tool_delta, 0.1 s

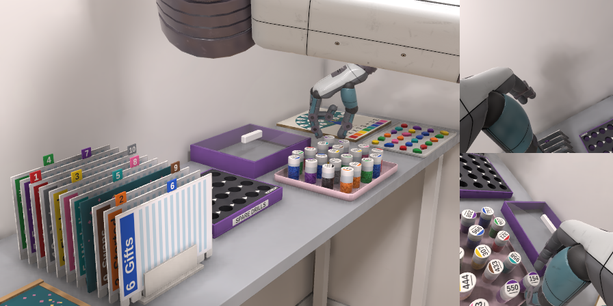R 244 454 1467, 0 100 0, -100 0 8, 18, tips 21 31 153, 23 85 155, 8 54 93. L -91 0 1069, 0 100 0, 82 0 -57, 119, tips 22 14 152, 30 -130 154, 6 -130 154. Camera 1325, 0 33 94, 100 0 0

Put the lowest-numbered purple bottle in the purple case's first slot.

R500500514500500500495t500504500i500495500m500500501 L500500500
